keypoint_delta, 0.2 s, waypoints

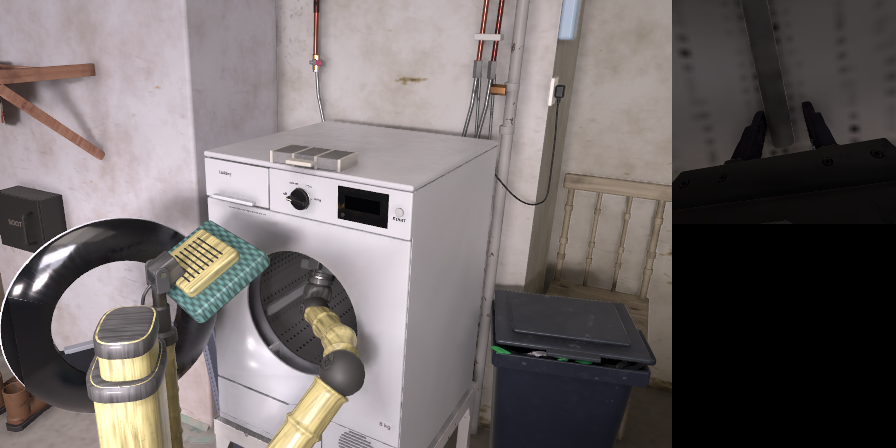R -10 526 1471, 16 -93 34, -84 5 53, 44. Camera 1499, 1 33 94, 100 -2 0

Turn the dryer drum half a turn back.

R487500508496500502503500497
